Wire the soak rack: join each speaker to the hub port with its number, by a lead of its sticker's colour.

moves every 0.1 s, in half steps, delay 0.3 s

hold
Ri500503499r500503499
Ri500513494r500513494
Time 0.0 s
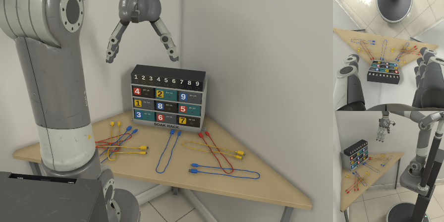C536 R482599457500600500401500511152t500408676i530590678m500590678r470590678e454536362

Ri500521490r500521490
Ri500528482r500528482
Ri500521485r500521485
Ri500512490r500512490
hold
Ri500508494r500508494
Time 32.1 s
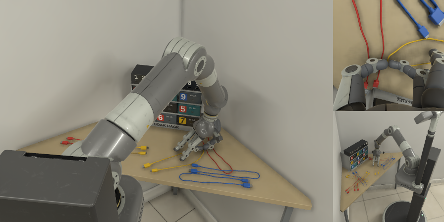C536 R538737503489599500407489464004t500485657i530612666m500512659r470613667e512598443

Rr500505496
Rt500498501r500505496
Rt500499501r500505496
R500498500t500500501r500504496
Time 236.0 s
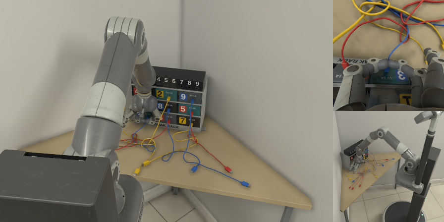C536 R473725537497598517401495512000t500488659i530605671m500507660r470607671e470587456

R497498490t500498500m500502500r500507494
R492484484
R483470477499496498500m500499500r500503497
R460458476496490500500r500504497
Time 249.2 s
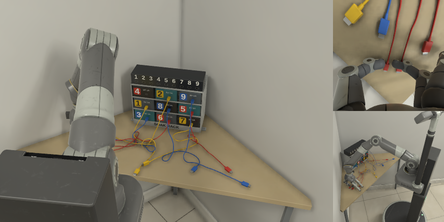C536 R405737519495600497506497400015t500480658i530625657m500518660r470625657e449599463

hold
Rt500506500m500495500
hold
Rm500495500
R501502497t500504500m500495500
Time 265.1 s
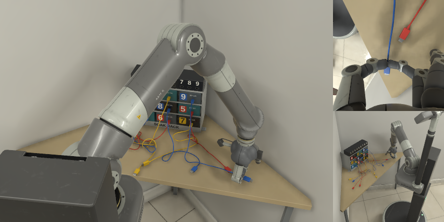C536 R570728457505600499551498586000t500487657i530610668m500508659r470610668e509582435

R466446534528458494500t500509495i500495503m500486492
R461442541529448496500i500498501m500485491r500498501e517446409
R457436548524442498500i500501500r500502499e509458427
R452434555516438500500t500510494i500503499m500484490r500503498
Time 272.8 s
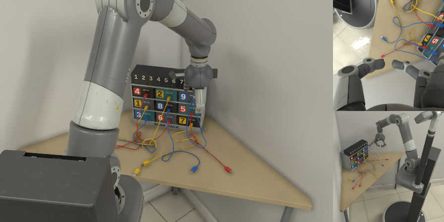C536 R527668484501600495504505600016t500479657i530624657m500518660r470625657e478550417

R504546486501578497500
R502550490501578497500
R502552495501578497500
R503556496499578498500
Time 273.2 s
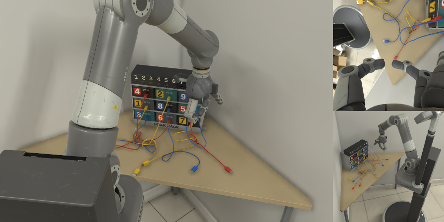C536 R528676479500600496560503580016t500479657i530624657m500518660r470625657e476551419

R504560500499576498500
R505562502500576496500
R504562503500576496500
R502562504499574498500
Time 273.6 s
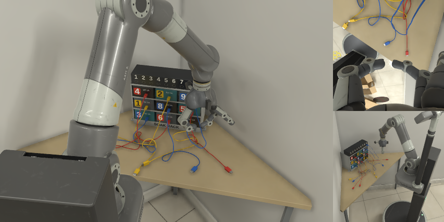C536 R529689477499600496597502524016t500479657i530624657m500518660r470625657e476557429

R505562504499568498500
R504558503499558498500
R503550501499546498500
R501540502499530498500
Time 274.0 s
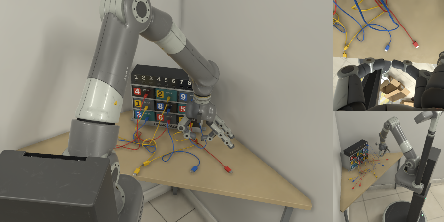C536 R530701478498600495597501474016t500479657i530624657m500518660r470625657e475564437

R501530502501516497500
R501516502502506499500
hold
R500498500
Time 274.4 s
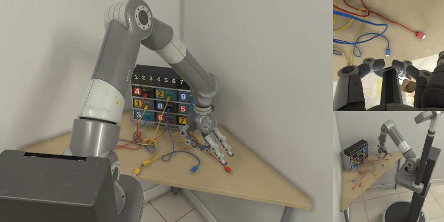C536 R530713478497600495581499442016t500479657i530624657m500518660r470625657e475572445

hold
hold
hold
R499526498
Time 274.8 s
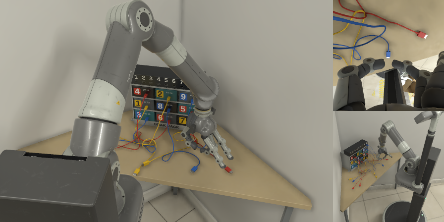C536 R530715478497600496579499439016t500479657i530624657m500518660r470625657e476573446

R500554496
R500564496
R500562496
R498556496
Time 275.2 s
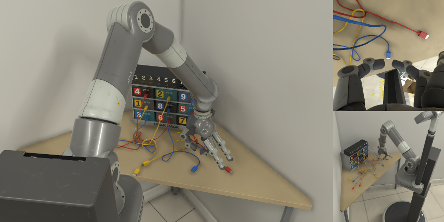C536 R530719478497600495580499439016t500479657i530624657m500518660r470625657e476574447

R499550498
R502538499
R499528498500500500500
R499518498
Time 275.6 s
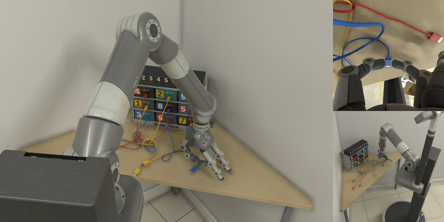C536 R530733477497600495580499440016t500479657i530624657m500518660r470625657e482584452

R500510500
R500504500
hold
hold
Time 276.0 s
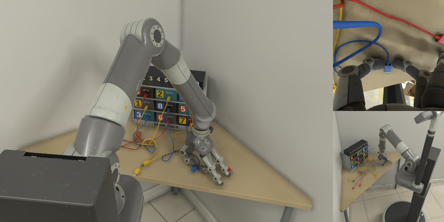C536 R530737477497600495580499440015t500479657i530624657m500518660r470625657e483587453

Rt500504501m500496501
hold
Rt500504501m500496501
Rt500504500m500495500
Rm500495500
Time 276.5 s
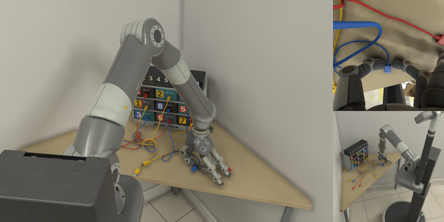C536 R530737477498600495580499440010t500482657i530624657m500515660r470625657e483587453

Rt500503500m500495500
Rt500503500m500495500
Rt500503501
Rt500504501
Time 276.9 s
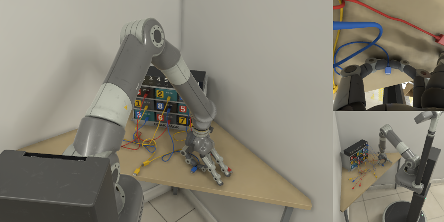C536 R530737477497600495580499440002t500485657i530624657m500510660r470625657e483587453

Rt500501500m500498499r500499501
Rt500502498i500494505m500495497r500494505
Ri500493506m500494497r500493506
R501500497t500502499i500493506r500493506
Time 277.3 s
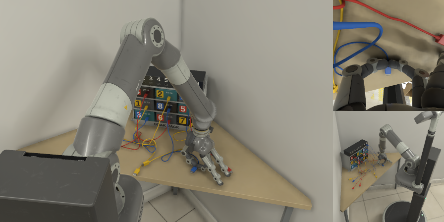C536 R530737477497600495580499440000t500488658i530624657m500508660r470625657e483587453

R499494498i500492506r500492506
R500484500i500492506r500492506
R500474500t500502499i500492506m500496498r500492506
R500468500i500492505m500497499r500493505
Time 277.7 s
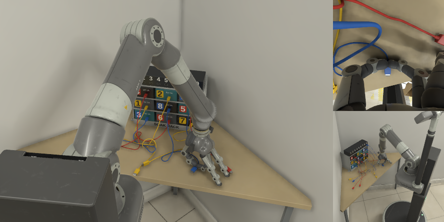C536 R530737477498600495580499440000t500487657i530619662m500507660r470617663e483587453

R498466501r500497502
R499474503i500497502r500500499
R502488499
Ri500502499r500501499
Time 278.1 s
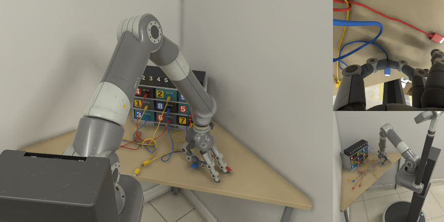C536 R530730477498600495580499440000t500487657i530609669m500507660r470609670e481582451

hold
hold
R498482501t500503499i500502498m500495498r500502499
R500462500500498500500i500503498r500503498
R498440501499496498500i500504498r500504498
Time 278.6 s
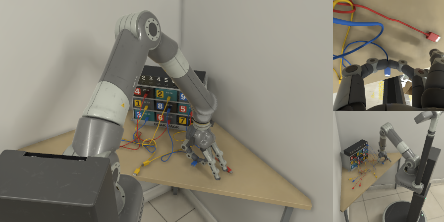C536 R530729477497600495580499440000t500487657i530609669m500507660r470610668e480581451

R496426502497490495500i500503498m500495497r500503498
R493422504492466486500i500502499
R488428504490442476500i500503498r500502498
R485434506489430472500t500504498i500501499m500494496r500501499
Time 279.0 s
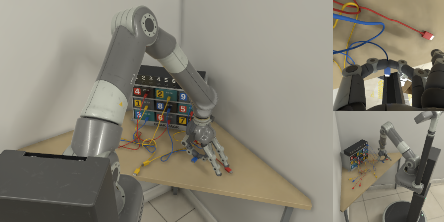C536 R530719477499600495581498441000t500487658i530614666m500507660r470614666e475574447

R484438508494424472500i500502498m500493496
R486440508498420476500t500505497i500502498
R486440508501420481500i500499500m500492495
R486442508503420489500t500506497m500491495
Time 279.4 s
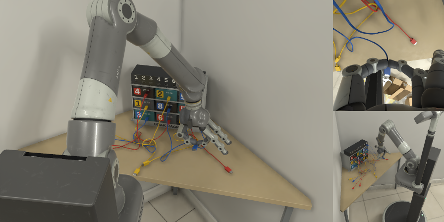C536 R528703478519598493596480482000t500487658i530615665m500507660r470615665e460563439

R485448510504422495500m500490494r500499501
R490456512503430501500t500507496i500499501
R492462511501438502500i500499501m500489493
R490466512500444504500
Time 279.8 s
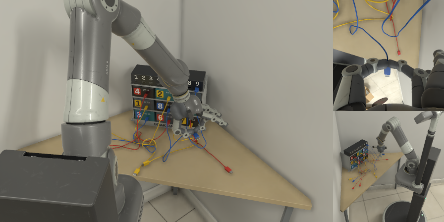C536 R525691481530595511586468539000t500487658i530614665m500507660r470615665e461550422

R490468515498444505500t500508495i500498501m500487492r500498501
R492472515497442506500
R492474518495440507500t500509495i500498501m500486491r500498501
R491476521495434507500
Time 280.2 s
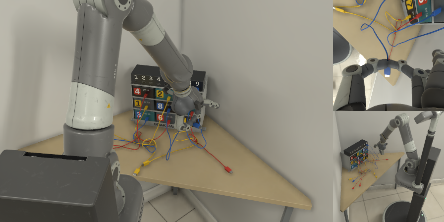C536 R522682483520595524559469575000t500487658i530613666m500507660r470614666e471545410

R491476525492428506500t500510494i500499501m500484490r500499501
R492480532488424507500
R490488537484420504500t500511494i500498502m500483489r500498501
R493494542482418500500t500511493m500482488r500498501
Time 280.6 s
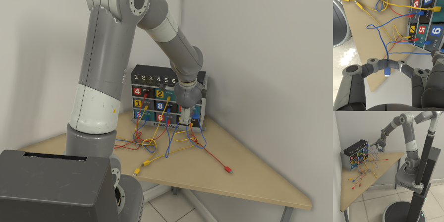C536 R520676487505597526517474595000t500488658i530611667m500507660r470612667e479545406

R493500547483420498500
R495506550484422495500t500512492i500498501m500480486r500498501
R495510555485422492500
R496512561485422490500t500513492i500498501m500479486r500498501
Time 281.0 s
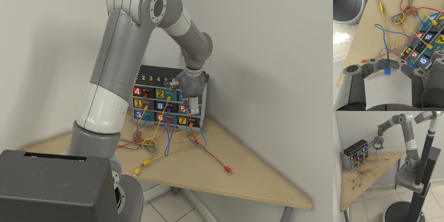C536 R518674496492599512458486590000t500488658i530610668m500507661r470610668e488552415

R501514565489428488500
R504514566492442489500t500514491i500498501m500478484r500498501
R505510561495456491500t500515490m500477483
R506506549497474495500
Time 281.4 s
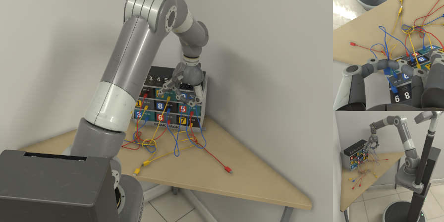C536 R518676508496600496414498552000t500488658i530608669m500507661r470608669e491564429

R505504536501488497500t500516490i500498501m500476482r500498502
R504502520502496499500t500514491m500478485
Rt500512493i500497502m500481488r500497502
R500498500t500509494i500496503m500485490r500495503
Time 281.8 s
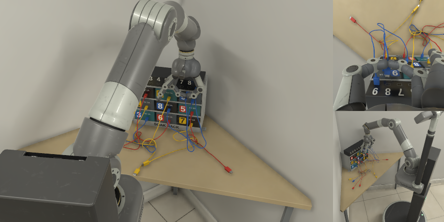C536 R519678520503600491403505525000t500488658i530606670m500507661r470606670e492572439

Rt500507496i500497502m500488493r500497501
Rt500505497i500501500m500492495r500501499
Rt500504497i500506496m500493496r500506496
Ri500508495r500509495
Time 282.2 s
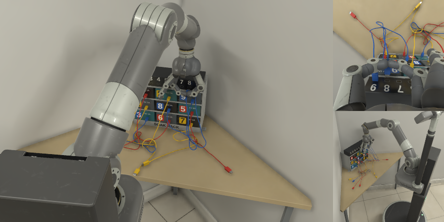C536 R519678521503600492403505524000t500488659i530603672m500507661r470603672e492573439

hold
Rt500506497m500491495
hold
R501500502t500507496i500499500m500490494r500499501
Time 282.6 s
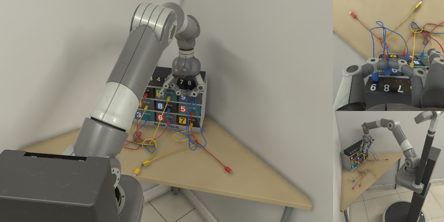C536 R519678521503600492403505524000t500488659i530608669m500507661r470608669e492573439

R503498510499498498500
R504498516499496498500t500508495i500498502m500488492r500497502
R504500516i500498502
R503500510i500497502m500487492r500497501
R501498506502498499500t500509494m500486491r500497502
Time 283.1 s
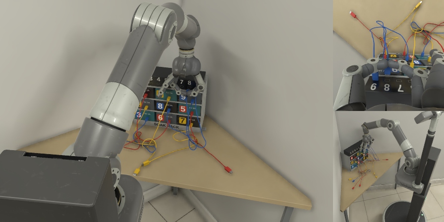C536 R520678523504600492403506524000t500488659i530609668m500507661r470610668e491574440

R501498506i500497502r500496502
R500498504502496499500t500510494i500496502m500485490r500495503
R500498504503494501500m500484489
R500498504504492500500t500511493m500483489r500498501
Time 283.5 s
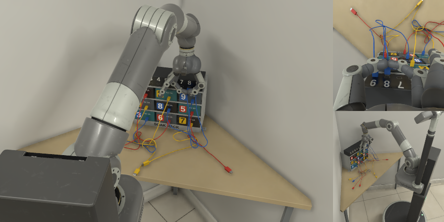C536 R520678525504600492403506522000t500488659i530606671m500507661r470607670e492575441

R501496506504492498500i500501500m500483488r500501500
R499496507502494499500i500503499m500482488r500502499
R498496510503494501500t500512492i500503498m500481487r500503498
R501496515i500503498r500503498
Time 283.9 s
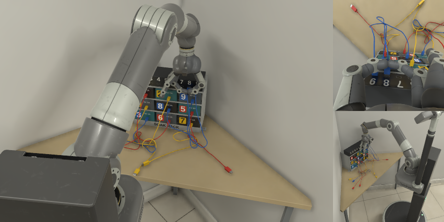C536 R521678525505600494402506518000t500488659i530602673m500507661r470602673e492574440

R502494521t500513492m500480486
R502496524502498499500t500513491m500479485
R502496526t500514491
Rt500514490m500477484
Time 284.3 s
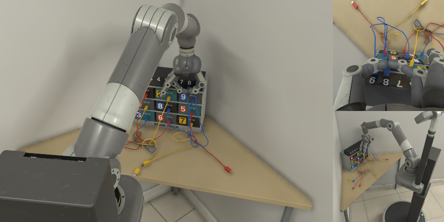C536 R521677526505600495401505515000t500488659i530606671m500507661r470606671e492575441

R503496519
Rt500515490i500499500m500476483r500499500
hold
Rt500516489i500499501m500475481r500499501
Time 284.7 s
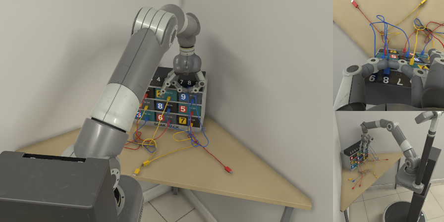C536 R521677527505600495401505515000t500488659i530607670m500507661r470606670e492576442

R502498517m500476482
R500498509t500509493i500506497m500486489r500504497
R499500503t500498498i500514490m500501496r500506496
R498500501t500492500i500515489m500511499r500516489
Rt500490500i500513490m500512499r500517488
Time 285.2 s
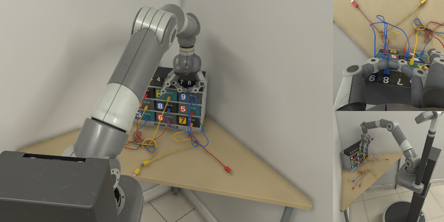C536 R521677527505600495401506515000t500488659i530607670m500507661r470606671e492575441

Rt500490500i500508493m500512501
R500500500m500505500
R500500496t500497499m500501500
R499496489t500499500
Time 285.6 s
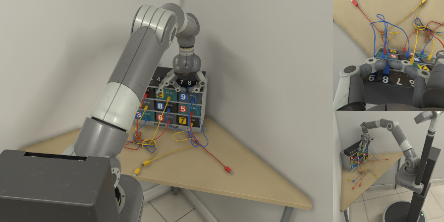C536 R521677527505600496401506515013t500481658i530624658m500517660r470623659e492575441

R492484477500504500500t500501500i500503497
R484476466500512500500i500503497
R474478451501528502500t500502500i500503497
R464486442501542502500i500503497
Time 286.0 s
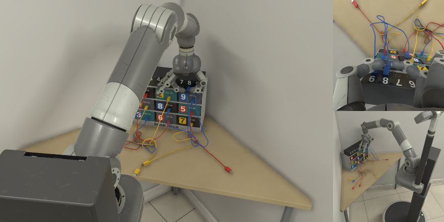C536 R520676525505600496401506515017t500478657i530620662m500519660r470625657e491572438

R454496436500556500500i500503497
R447504435500566500500i500503497
R446510438503572501500
R449512443503574501500i500505496
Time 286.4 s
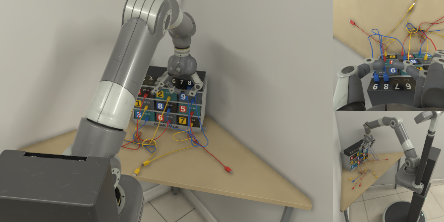C536 R512673513504600496411505545016t500479657i530617663m500518660r470625657e486561430

R454514448500576500500
R455516454500576500500
R458520459500576500500i500505496
R461520462502578499500i500504496
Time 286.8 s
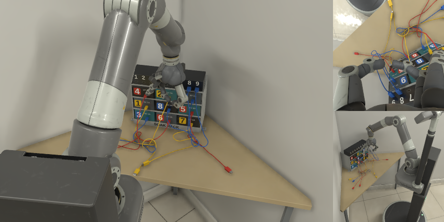C536 R502675501502600497442504581015t500480657i530617664m500518660r470625657e480554424

R464522467502578499500
R469524471500578500500i500504496
R472526474499580498500i500503497
R474528477499580498500
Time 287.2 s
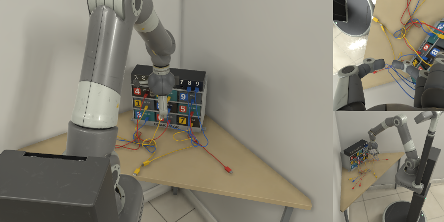C536 R492680491500600498505502600015t500480657i530621660m500518660r470625657e471549419

R476528481501578497500
R480532484501580497500i500503497
R484534486499580498500
R486536491499580498500i500503497
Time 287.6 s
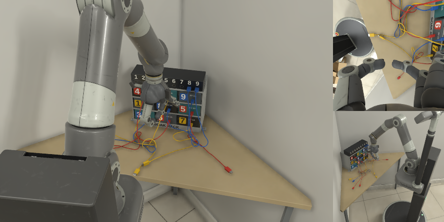C536 R487686486500600498561502579015t500480657i530620661m500518660r470625657e465549420

R487540493499580498500i500503497
R491542496499578498500i500503497
R494542497499578498500i500503497
R495544498499580498500i500503497
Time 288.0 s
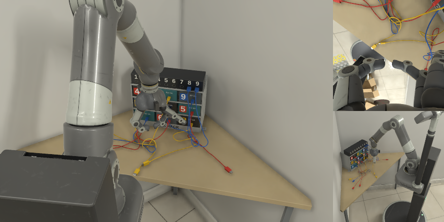C536 R483694484500600497596501529015t500480657i530618663m500518660r470625657e460552425

R496546502499580498500
R499548503499578498500i500505496
R499548503500576500500i500506495
R498548501500570500500
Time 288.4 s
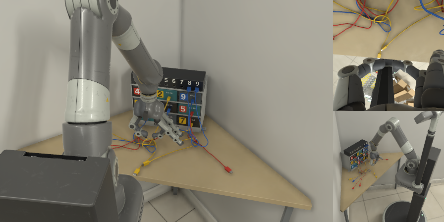C536 R482704484499600496595500468015t500480657i530616665m500518660r470625657e456557433

R498544501499558498500i500505496
R501540502499546498500i500505496
R500534500500530500500
R500526500500516500500i500503497
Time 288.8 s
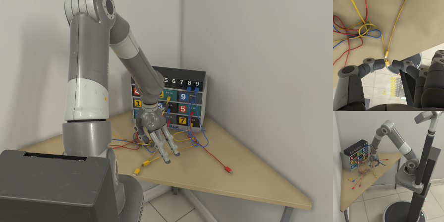C536 R482715484497600496566499425015t500480657i530619662m500518660r470625657e452564441

Ri500503497
R500502500
Ri500504496
hold
